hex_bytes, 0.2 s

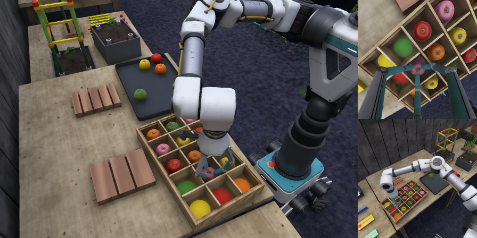R 95 675 444, 2 100 8, 63 -8 78, 25, tips 0 -19 199, 17 10 199, -17 9 200. Base. Camera 736, 0 71 70, 100 -1 0

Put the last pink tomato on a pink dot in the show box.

81A7F97F9800800800DB6800800800800800800800800800800800800
